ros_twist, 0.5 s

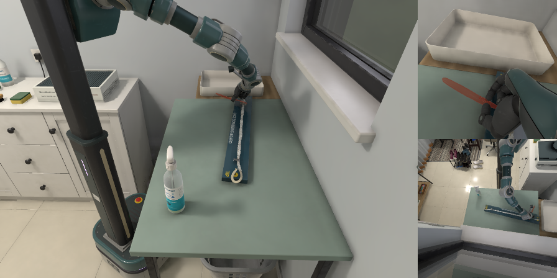R 553 -280 38, -21 39 -89, 94 33 -8, 1, tips 18 35 107, 19 55 108, 6 45 63, -10 43 56, -22 42 51. Base. Camera -494 -846 638, 67 46 -58, 56 -83 -1

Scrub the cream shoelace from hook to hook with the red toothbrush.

twist: {linear: {x: -0.013, y: -0.002, z: -0.027}, angular: {x: 0.00, y: 0.00, z: 0.00}}
gripper: {position: 0.000}
thumb: {thumb_x: 0.000, thumb_y: -0.002, thumb_z: 0.002}
index: {index_x: 0.000, index_y: -0.002, index_z: -0.002}
middle: {middle_x: 0.000, middle_y: 0.000, middle_z: 0.000}
ring: {ring_x: 0.000, ring_y: 0.000, ring_z: 0.000}
little: {little_x: 0.000, little_y: 0.000, little_z: 0.000}
cmd_vel: {linear: {x: 0.000, y: 0.000}, angular: {z: 0.000}}
